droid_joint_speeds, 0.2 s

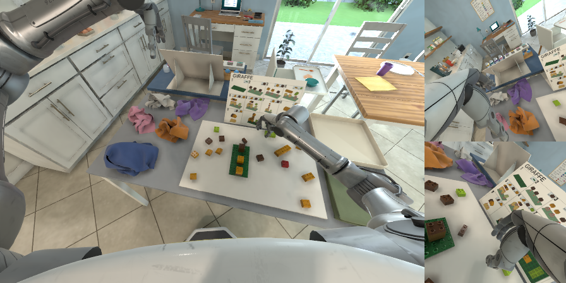R joints 21 46 -31 103 38 -60 22, 643 -318 93, -1 1 -100, 95 31 -1, 46, tips 14 20 134, 25 82 135, 7 82 135, -11 43 71. L joints 82 51 -50 109 64 -97 68, 688 140 515, 0 0 -100, -100 0 0, 104, tips 9 10 133, 25 -112 135, 6 -113 135, -11 -113 131. Torso joints 794. Base. Camera 130 -6 724, 59 -4 -81, -6 -100 0

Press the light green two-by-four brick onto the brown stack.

[-0.05, -0.33, 0.24, -0.41, -0.84, -0.24, 0.96, 0.56, 0.000, 0.000, 0.000, 0.000, 0.000, 0.000, 0.000, 0.000, 0.000, 0.000, 0.000, 0.000, 0.00, 0.00, 0.00, 0.00, 0.00, 0.00, 0.00, 0.00, 0.000, 0.000, 0.000, 0.000, 0.000, 0.000, 0.000, 0.000, 0.000, 0.000, 0.000, 0.000, 0.000, 0.000, 0.000, 0.00]
